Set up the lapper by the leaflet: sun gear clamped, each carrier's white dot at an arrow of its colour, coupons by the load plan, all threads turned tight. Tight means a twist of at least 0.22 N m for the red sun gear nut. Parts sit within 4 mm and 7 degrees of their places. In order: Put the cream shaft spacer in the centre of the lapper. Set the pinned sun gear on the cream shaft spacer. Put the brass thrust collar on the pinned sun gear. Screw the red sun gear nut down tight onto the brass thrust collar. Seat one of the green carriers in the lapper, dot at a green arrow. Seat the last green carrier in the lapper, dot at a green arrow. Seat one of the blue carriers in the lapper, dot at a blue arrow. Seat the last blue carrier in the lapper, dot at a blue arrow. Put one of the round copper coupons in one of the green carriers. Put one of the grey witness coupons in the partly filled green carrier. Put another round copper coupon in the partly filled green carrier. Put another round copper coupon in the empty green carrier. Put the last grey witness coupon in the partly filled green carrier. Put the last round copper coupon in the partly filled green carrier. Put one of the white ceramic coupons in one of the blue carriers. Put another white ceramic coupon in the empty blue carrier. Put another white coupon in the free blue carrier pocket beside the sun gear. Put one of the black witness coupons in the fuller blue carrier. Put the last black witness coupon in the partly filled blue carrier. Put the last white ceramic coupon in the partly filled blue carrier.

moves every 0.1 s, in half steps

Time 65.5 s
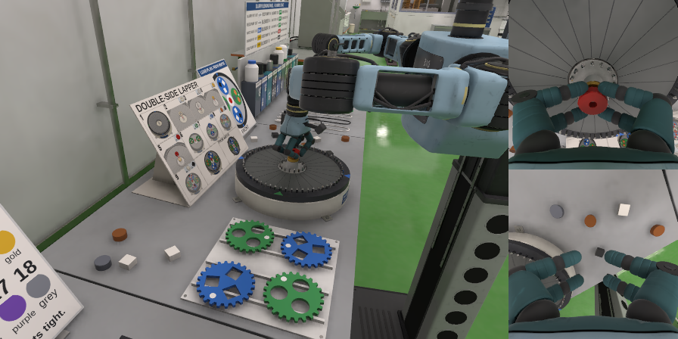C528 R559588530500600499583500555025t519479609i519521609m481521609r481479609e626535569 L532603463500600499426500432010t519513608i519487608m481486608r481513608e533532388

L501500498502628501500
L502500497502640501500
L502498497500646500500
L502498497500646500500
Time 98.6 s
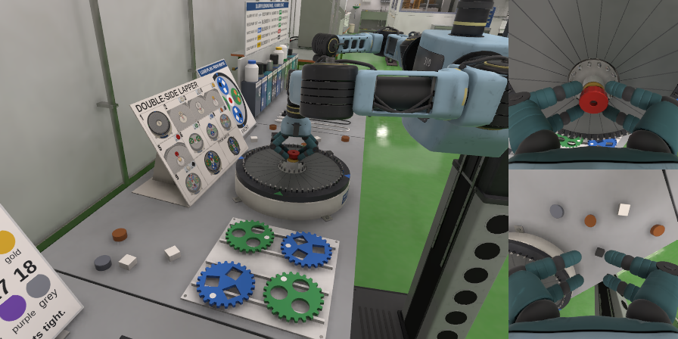C528 R559588530500600499583500555025t519479609i519521609m481521609r481479609e626535569 L532604463500600500599500489027t519522609i519479609m481479609r481521609e533535388

Li500499500m500499500r500501500
Lt500499500
Lm500501500
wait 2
L501486498
L501474498
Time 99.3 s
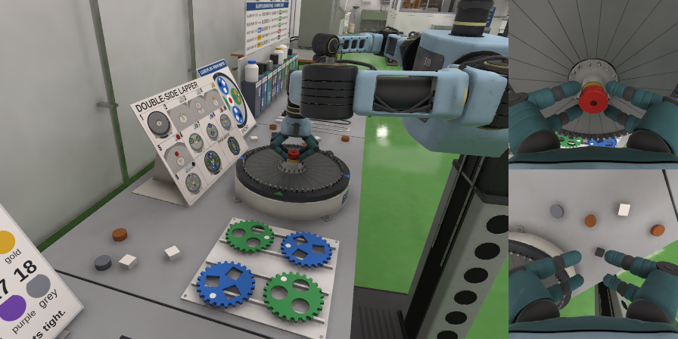C528 R559588530500600499583500555025t519479609i519521609m481521609r481479609e626535569 L532604463500600500599500489028t519522609i519478609m481478609r481522609e533535388

L503464499
L502460497
L497458486500494500500
L492460474500486500500t500504502i500496502m500495502r500504502
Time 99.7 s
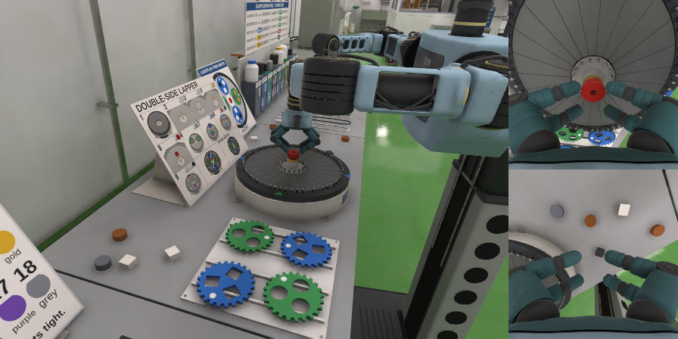C528 R559588530500600499583500555025t519479609i519521609m481521609r481479609e626535569 L532598463500600500599500489028t519522609i519478609m481478609r481522609e533532387

L485466463501478498500t500516512i500483514m500482514r500517514
L480476455500472500500t500524520i500471522m500471522r500529522
L479486450500470500500t500537518i500463518m500463518r500537518
L477492449500468500500t500529510i500470510m500470510r500530510
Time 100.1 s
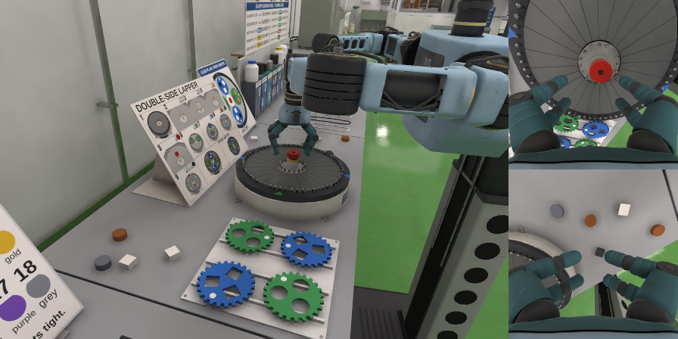C528 R559588530500600499583500555025t519479609i519521609m481521609r481479609e626535569 L529594457500600500600500501067t519541625i519458626m481458626r481542626e533530380

L477496449500468500500r500518502
L477500449500468500500t500506500i500492500m500492500
L477502449500470500500
L475502448500468500500
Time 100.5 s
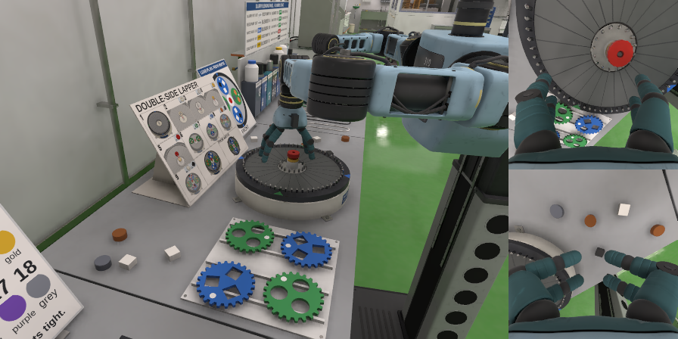C528 R559588530500600499583500555025t519479609i519521609m481521609r481479609e626535569 L524593448500600501598500521112t519566631i519434631m481434631r481565631e534530372

L475502448500468500500
L475502448498468499500
L477504449498468499500
L478504447500468500500
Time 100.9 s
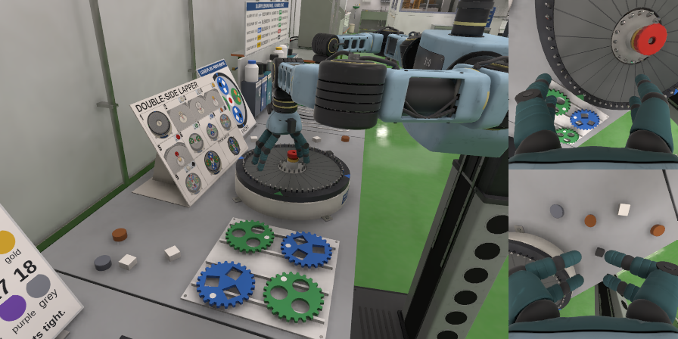C528 R559588530500600499583500555025t519479609i519521609m481521609r481479609e626535569 L521594441500600500593500536112t519566631i519434631m481434631r481566631e536530365

L478506447500468500500
L475506448500470500500
L475506448500470500500
L475506448500470500500
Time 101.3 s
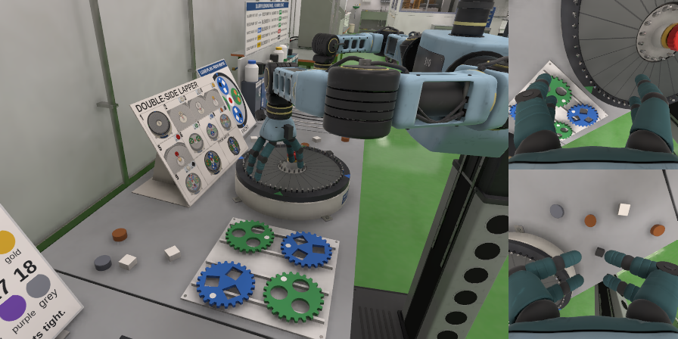C528 R559588530500600499583500555025t519479609i519521609m481521609r481479609e626535569 L516595432500600501584500554112t519566631i519434631m481434631r481566631e538531359

L477506449500468500500
L477508449499468502500
L477508449499468502500e514496473
L477510449499468502500
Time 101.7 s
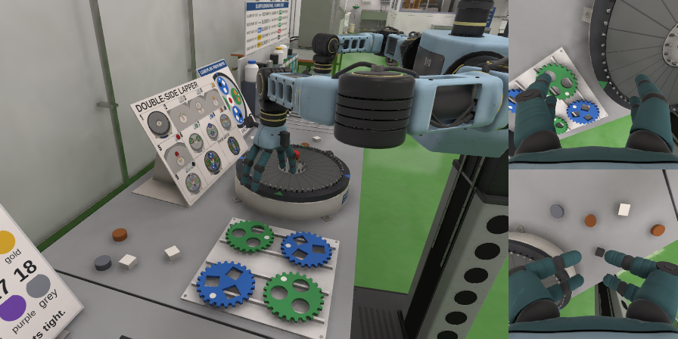C528 R559588530500600499583500555025t519479609i519521609m481521609r481479609e626535569 L512596424500600501573500568112t519566631i519434631m481434631r481566631e541531353

L476512451500468500500
L478512452500468500500
L479516453500468500500
L479518453500468500500
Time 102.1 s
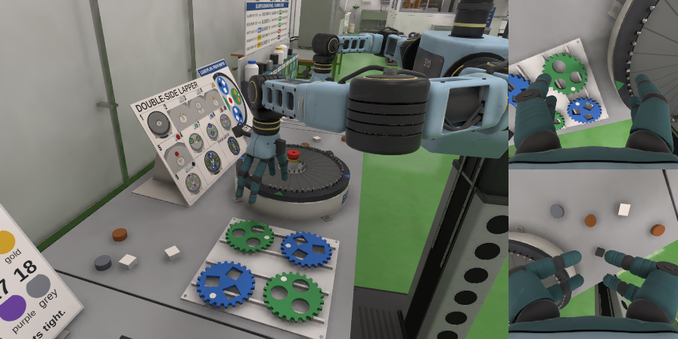C528 R559588530500600499583500555025t519479609i519521609m481521609r481479609e626535569 L508598416500600501559500581112t519566631i519434631m481434631r481566631e543532348

L479522453500468500500
L478524454500468500500
L480526455500470500500
L480528455500470500500
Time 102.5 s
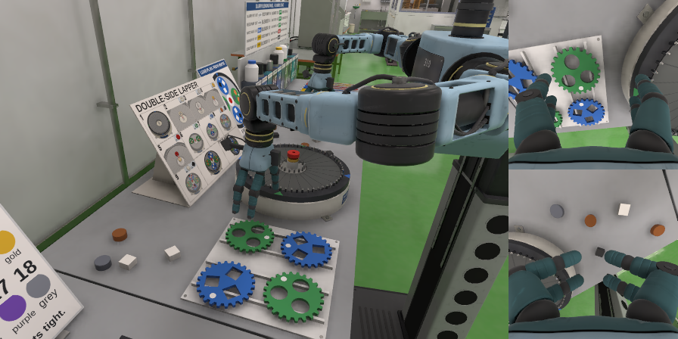C528 R559588530500600499583500555025t519479609i519521609m481521609r481479609e626535569 L504602409500600501544499590112t519566631i519434631m481434631r481566631e545533345

L482532456499470502500
L483534459499470502500
L486536468500476500500
L491536476500482500500
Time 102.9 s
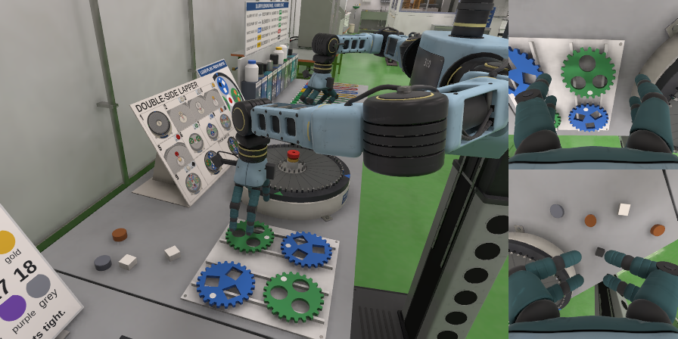C528 R559588530500600499583500555025t519479609i519521609m481521609r481479609e626535569 L501608402500600501528499596112t519566631i519434631m481434631r481566631e547536343

L497534486
L500530493
L501520498
hold
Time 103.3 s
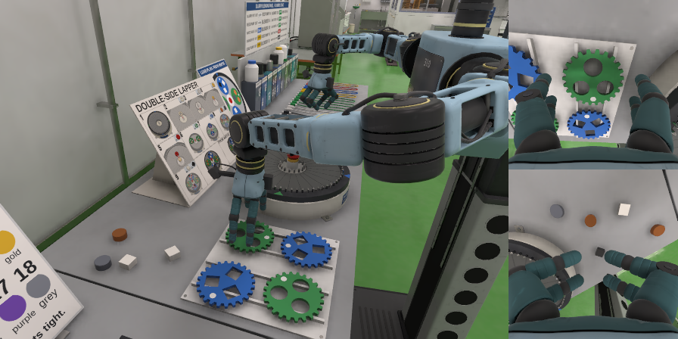C528 R559588530500600499583500555025t519479609i519521609m481521609r481479609e626535569 L500613401500600500524500597112t519566631i519434631m481434631r481566631e547537343

hold
hold
hold
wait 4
L505518499
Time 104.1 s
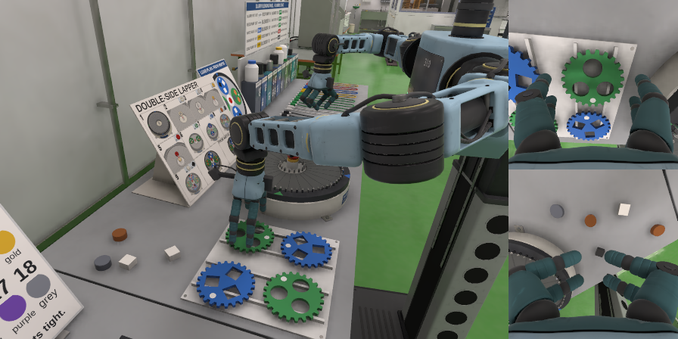C528 R559588530500600499583500555025t519479609i519521609m481521609r481479609e626535569 L501614401500600501524500597112t519566631i519434631m481434631r481566631e547538343

L508534498500498500500
L508542498
L505538499
L503530499
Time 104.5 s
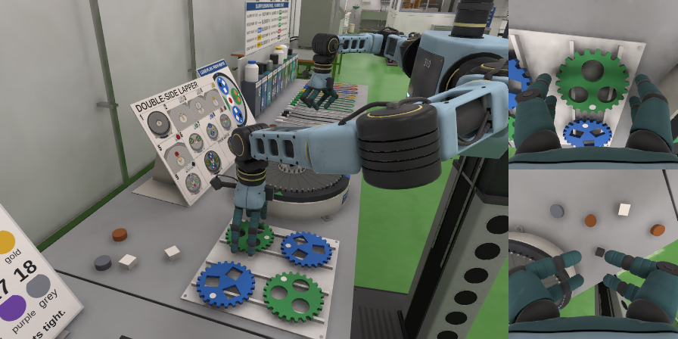C528 R559588530500600499583500555025t519479609i519521609m481521609r481479609e626535569 L501620401500600500523500597112t519566631i519434631m481434631r481566631e547540343

L503520499t500495500i500505500m500505500r500495500
hold
Li500505500m500505500r500495500
Lt500496500i500505500m500504500r500495500
Lt500496500i500502500m500505500r500495500
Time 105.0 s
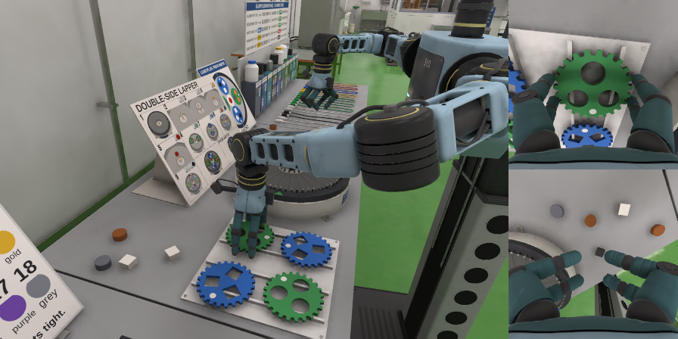C528 R559588530500600499583500555025t519479609i519521609m481521609r481479609e626535569 L501622401500600500523500597104t519559631i519439631m481439631r481560631e546541344

Lt500499500m500502500r500498500
Lt500495502i500511503m500510503r500490503
Lt500489503i500520504m500519504r500482504
L500496500t500485503i500525504m500524504r500476504
L500480500i500523503
L502458501500504500500
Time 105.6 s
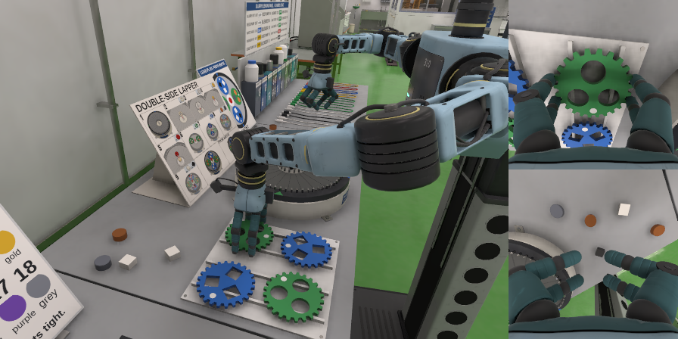C528 R559588530500600499583500555025t519479609i519521609m481521609r481479609e626535569 L501621401500600500523500597100t518558632i519441632m481441632r481559631e546541344

L508430510500522500500r500476503e500466496
L517410522500544500500t500488502e498458499
L525402536500564500500e495460504
L530406546500578500500
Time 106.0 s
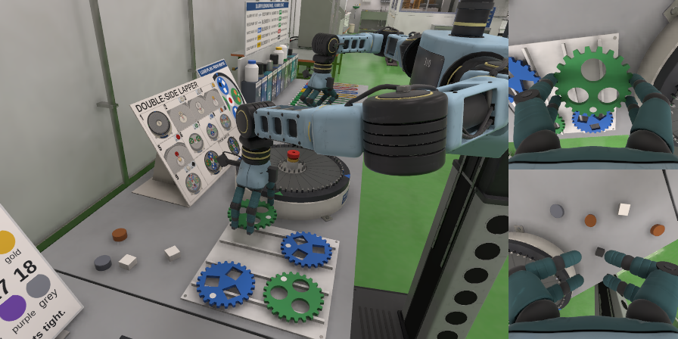C528 R559588530500600499583500555025t519479609i519521609m481521609r481479609e626535569 L504607405499600501547500589098t519557632i519443632m481442632r481558632e547535343

L536422557498586499500
L541440567498588499500
L546458574498588499500
L549472581500588500500
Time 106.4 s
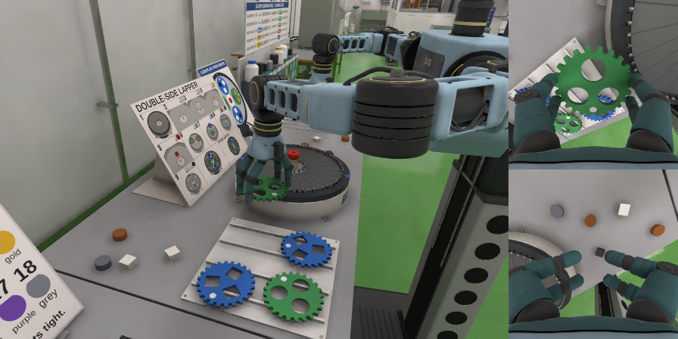C528 R559588530500600499583500555025t519479609i519521609m481521609r481479609e626534569 L510597416500600500583500556098t519557632i519443632m481442632r481558632e544531347

L551482582500588500500
L552490585500588500500
L552496588500588500500e470492566
L552502588501588498500
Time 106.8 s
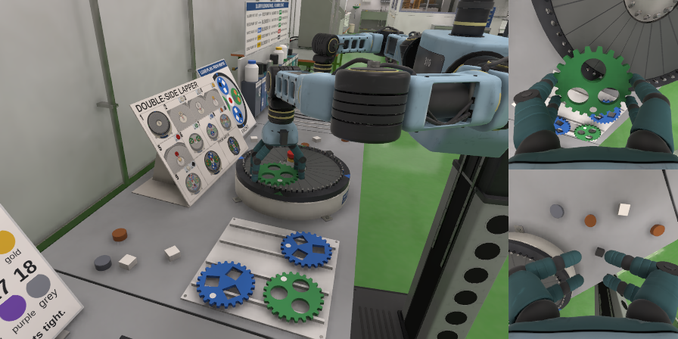C528 R559588530500600499583500555025t519479609i519521609m481521609r481479609e626535569 L518596430499600500600501508098t519557632i519443632m481442632r481558632e539531355

L550512584501582498500
L543522575503572499500
L530532551502548501500
L517538526502526501500
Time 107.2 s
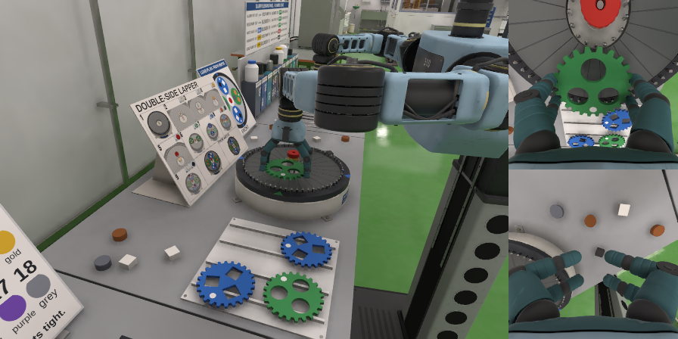C528 R559588530500600499583500555025t519479609i519521609m481521609r481479609e626535569 L524600441500600500596500471098t519557632i519443632m481442632r481558632e536532366

L508530507
hold
hold
hold
hold
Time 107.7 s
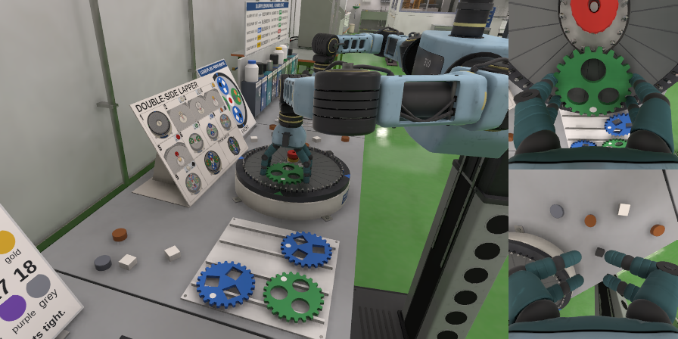C528 R559588530500600499583500555025t519479609i519521609m481521609r481479609e626535569 L525603442500600500595501469098t519557632i519443632m481442632r481558632e535533367

hold
L500500496
L498502492
L498506492
L499510495
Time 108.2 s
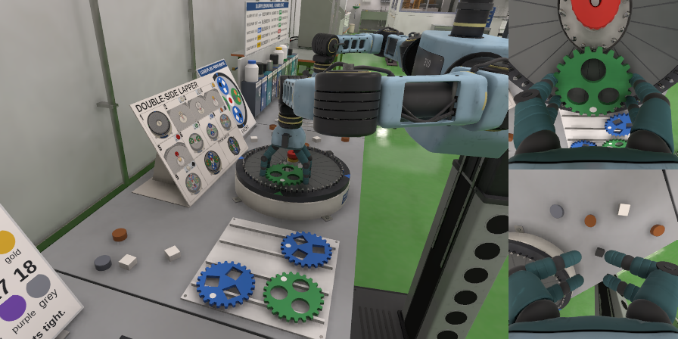C528 R559588530500600499583500555025t519479609i519521609m481521609r481479609e626535569 L524603441500600500595500469098t519557632i519443632m481442632r481558632e535534367

L500512496
L501512498
L501512498
L501510498
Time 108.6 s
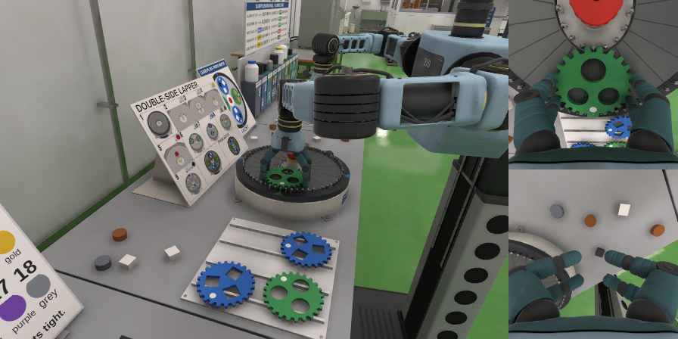C528 R559588530500600499583500555025t519479609i519521609m481521609r481479609e626535569 L524606441500600500595500469098t519557632i519443632m481442632r481558632e535535367

hold
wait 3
L503500499t500494501i500510502m500511502r500488502
Lt500501500i500501500m500501500r500501500
Lt500502500i500498500m500498500r500502500
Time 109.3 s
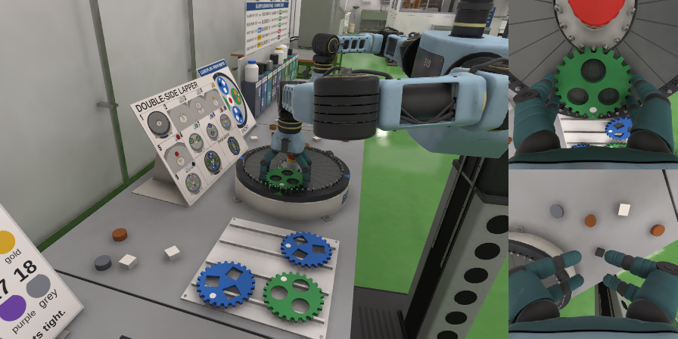C528 R559588530500600499583500555025t519479609i519521609m481521609r481479609e626535569 L524606441500600500595501469100t519558632i519442632m481441632r481559632e535535367

L502500497t500503500i500497500m500496500r500503500
hold
Lm500499501
Lt500501501
hold
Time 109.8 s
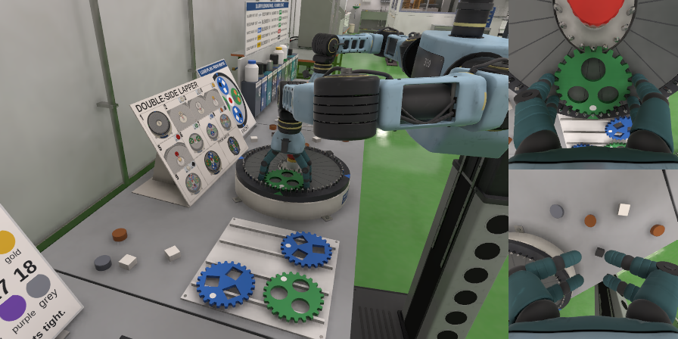C528 R559588530500600499583500555025t519479609i519521609m481521609r481479609e626535569 L524606441500600500595500469107t519562632i519439632m481438632r481562631e535535367

L502488497
L501468494
L499450474500496500500i500499501
L498442441500490500500t500501499i500498500m500499499r500501500
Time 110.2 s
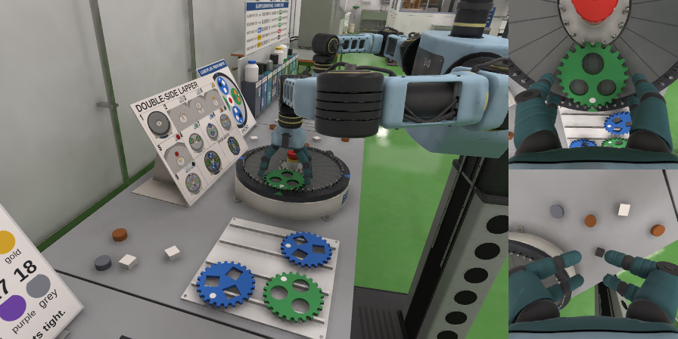C528 R559588530500600499583500555025t519479609i519521609m481521609r481479609e626535569 L524601439499600500595501470108t519562633i519438632m481438632r481562631e536533365

L498452406500482500500t500503499i500496500m500497499r500503500
L499472381500478500500t500504499i500497499m500496499r500503500
L498490368498476499500i500497499
L498504363498474499500
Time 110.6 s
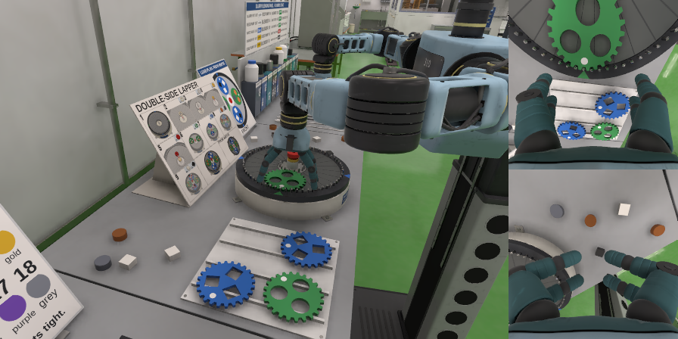C528 R559588530500600499583500555025t519479609i519521609m481521609r481479609e626535569 L524597423499600501598501480112t519566632i519435631m481434631r481565631e543531349

L496514362498474499500r500501500e577504395
L499520362498474499500
L499522362498474499500
L500524360498474499500
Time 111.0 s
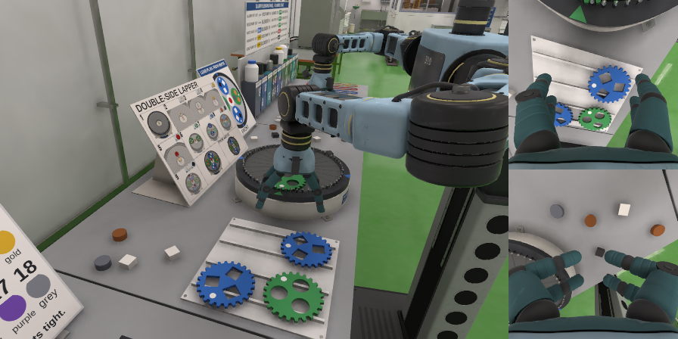C528 R559588530500600499583500555025t519479609i519521609m481521609r481479609e626534569 L523600399499600501600501496112t519566632i519434631m481434631r481566631e556532333

L500524360498474499500
L499524362498474499500
L499526362498474499500
L498528363498474499500
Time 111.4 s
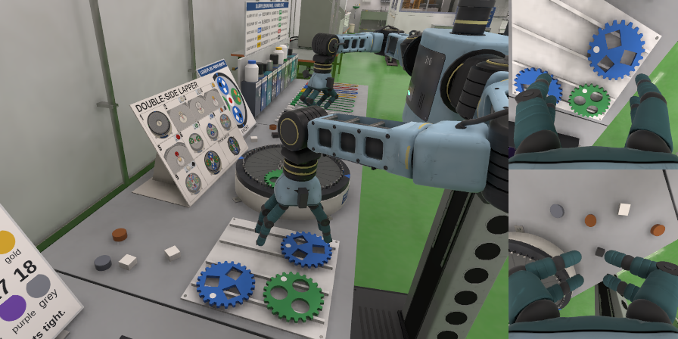C528 R559588530500600499583500555025t519479609i519521609m481521609r481479609e626534569 L522603379500600501600500509112t519566632i519434631m481434631r481566631e572534322

L500530372497476501500
L501534386497478501500
L500538414497484501500
L500542449
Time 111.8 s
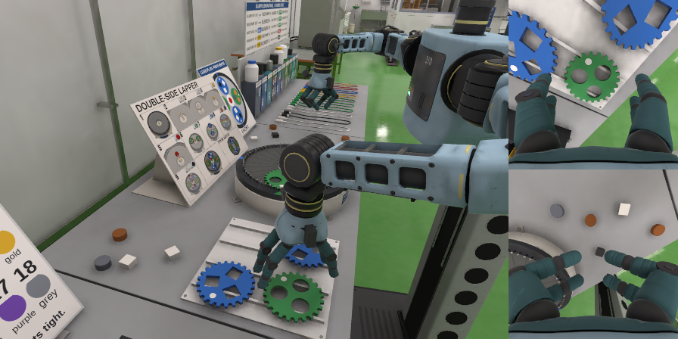C528 R559588530500600499583500555025t519479609i519521609m481521609r481479609e626534569 L522609360500600501598500522112t519566632i519434631m481434631r481566631e583535318

L500538477500496500500
hold
hold
hold
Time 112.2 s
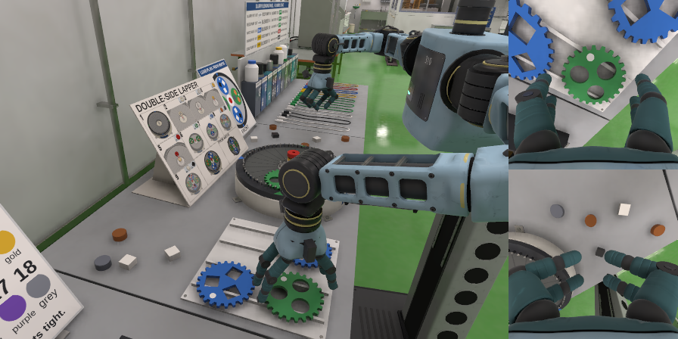C528 R559588530500600499583500555025t519479609i519521609m481521609r481479609e625534569 L522614357500600501597500523112t519566632i519434631m481434631r481566631e584535318

hold
Re498512499 L504516500e500514500
L504534500
L504542500
L503536502
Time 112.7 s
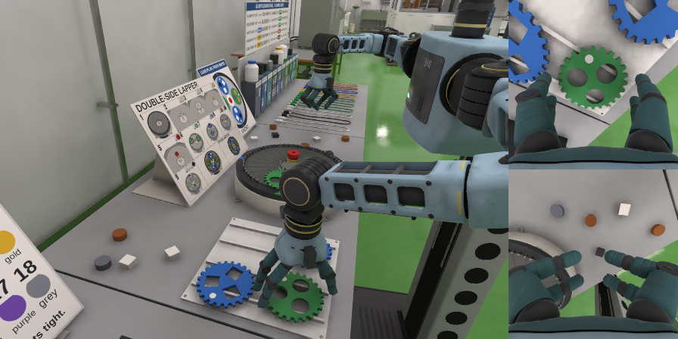C528 R559588530500600499583500555025t519479609i519521609m481521609r481479609e625535569 L522618357500600501597500523112t519566632i519434631m481434631r481566631e583537318

L503528499
L503520499
hold
hold
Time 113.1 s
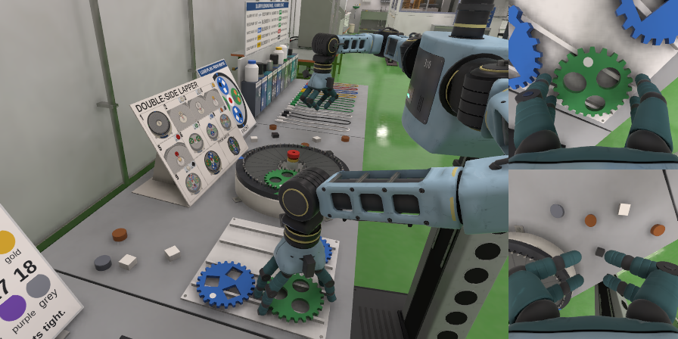C528 R559588530500600499583500555025t519479609i519521609m481521609r481479609e625535569 L522622357500600501597500523112t519566632i519434631m481434631r481566631e582538318

hold
Lt499495500i500505500m500505500r500495500
hold
Li500505500
Lt500501500i500499500m500504500r500496500
Lt500502500m500504500r500496500
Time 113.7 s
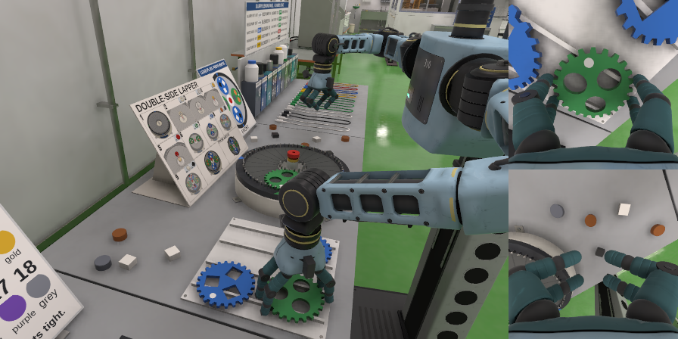C528 R559588530500600499583500555025t519479609i519521609m481521609r481479609e625535569 L522622357500600501597500523109t518563631i519437631m481439631r481561631e582538318

Lm500502500r500496500
Lt500497501i500506502m500504501r500496501
Lt500490502i500516503m500512503r500489503
Lt500485503i500524504m500521504r500481504
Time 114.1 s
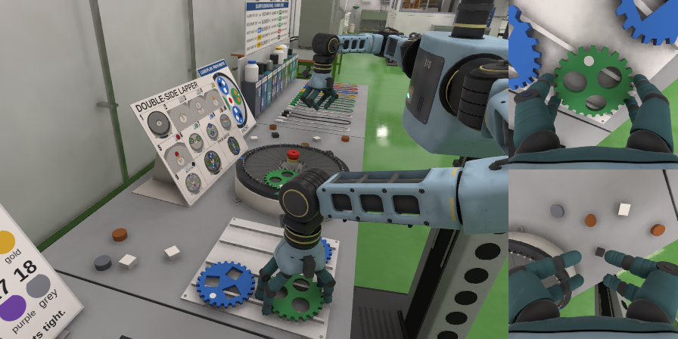C528 R559588530500600499583500555025t519479609i519521609m481521609r481479609e625535569 L522622357500600501597500523108t518562632i519438632m481442632r481557632e582538318

Lt500485503i500524503m500521503r500479503
L502496501m500518502
L502478501m500517502r500481502
L504456509
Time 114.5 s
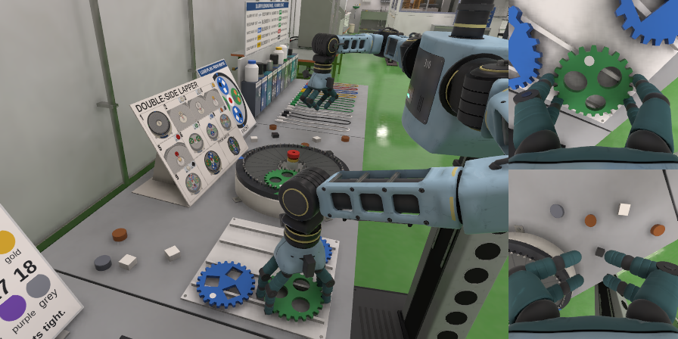C528 R559588530500600499583500555025t519479609i519521609m481521609r481479609e625535569 L522621357500600501597500523105t519561632i519439632m481445633r481556633e582538318

L510440538499506502500
L517434573499512502500
L522438607500516500500
L524444624500518500500
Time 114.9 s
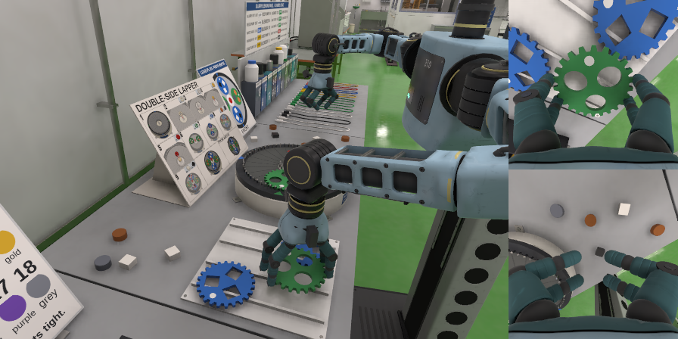C528 R559588530500600500583500555025t519479609i519521609m481521609r481479609e625535569 L524611367499600500598501519105t519561632i519439632m481445633r481555633e581537319

L526452632501520498500
L528456636501522498500
L527458638501522498500e401490552
L526460639500522500500
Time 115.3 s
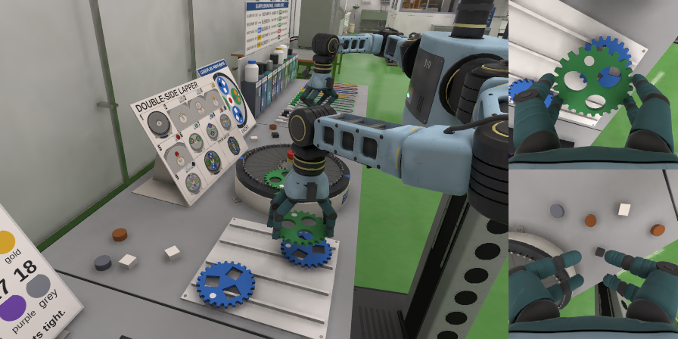C528 R559588530500600500583500555025t519479609i519521609m481521609r481479609e625535569 L528604389500600500600500507106t519561632i519439632m481445633r481555633e568537324

L526460639500522500500
L527462638500522500500
L529462639502520501500
L529462639503520499500
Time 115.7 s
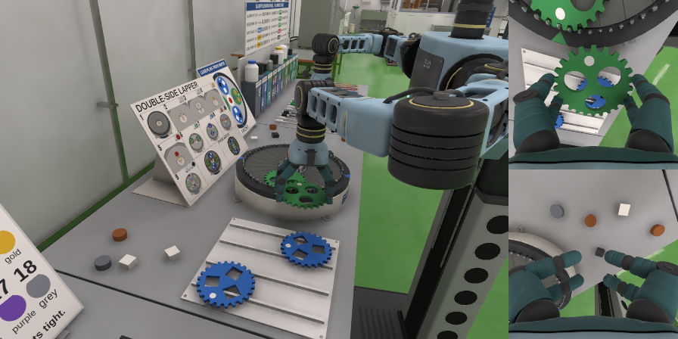C528 R559588530500600500583500555025t519479609i519521609m481521609r481479609e625535569 L532598411500600499600500495106t519561632i519439632m481445633r481555633e551535338

L528462640503522499500
L528464640503522499500
L526468639503522499500t500485503i500524504m500516502r500482502e440484634
L525470641503520499500e453482637
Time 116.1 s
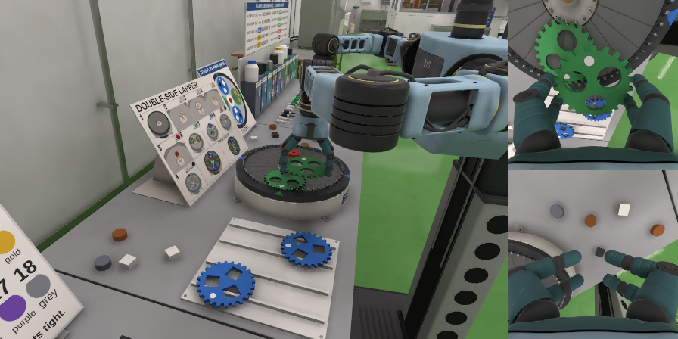C528 R559588530500600500583500555025t519479609i519521609m481521609r481479609e625535569 L536592434500600499599500483105t519561632i519439632m481445633r481555633e538533358

L525474641502520501500
L524480643502520501500
L523486644502520501500
L521494643503520499500
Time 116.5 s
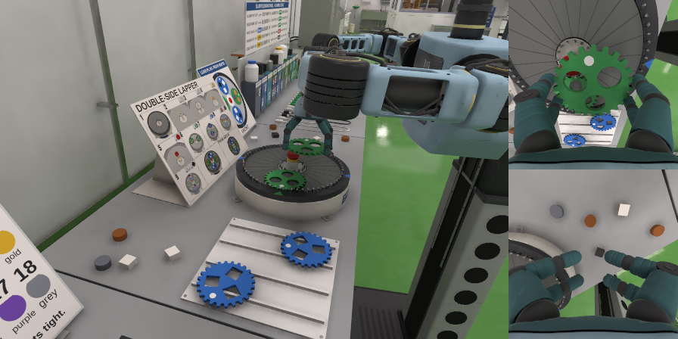C528 R559588530500600500583500555025t519479609i519521609m481521609r481479609e626536569 L539588457500600499596500472105t519561632i519439632m481445633r481555633e533530382

L518504644504520500500
L514518637504520500500
L503544604503520502500
L492564568503518502500
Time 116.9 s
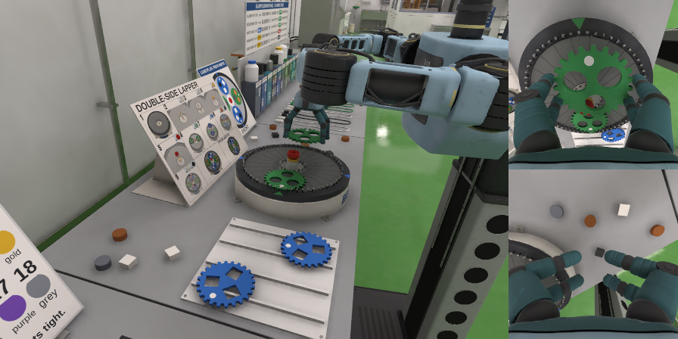C528 R559588531500600499583500555025t519479609i519521609m481521609r481479609e625536569 L541591480501600499592499461105t519561632i519439632m481445633r481555633e536532404

L488570532
L491562511
L495542501
hold
